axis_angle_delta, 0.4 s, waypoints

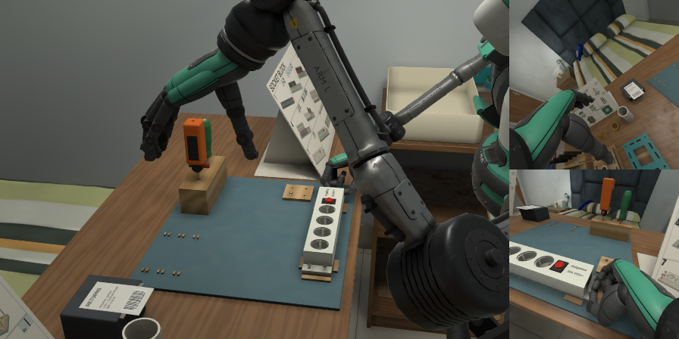R 377 -372 25, 8 53 -85, 100 0 10, 0, tips 18 36 107, 19 53 108, 7 44 68, -10 41 61, -21 40 55. L 496 299 462, 0 -1 -100, -100 0 0, 96, tips 15 12 123, 21 -106 124, 4 -106 125, -13 -107 122, -28 -104 102. Base. Camera 287 948 775, 20 -87 -45, -98 -20 -3

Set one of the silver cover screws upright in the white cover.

right position: 0.0 0.0 0.0; gripper: 1.0; thumb: 0.0 -0.8 0.1; index: -0.1 1.0 0.0; middle: 0.0 0.0 0.4; ring: 0.0 0.0 0.2; little: 0.0 0.0 0.2
left rotation: 0.72 0.68 0.11 0.4
base: 0.0 0.0 0.0
